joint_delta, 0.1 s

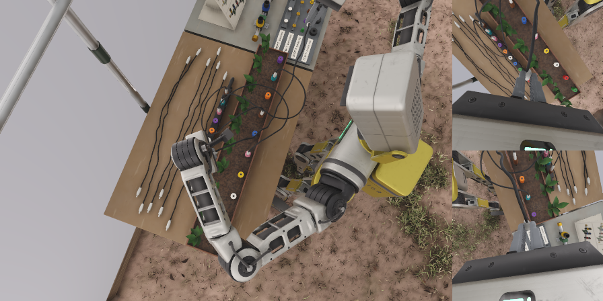R joints 115 68 -86 102 -60 98 -59, 402 -271 360, 6 36 -93, 98 16 12, 11. L joints 125 63 -97 93 -57 107 -88, 399 299 378, -5 -26 -97, -81 58 -11, 11. Torso joints 472. Base. Camera 280 390 1135, 12 -16 -98, -81 -58 0

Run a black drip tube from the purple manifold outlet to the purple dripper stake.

R502502502505501500504490 L503506501506501500502489 B530500466
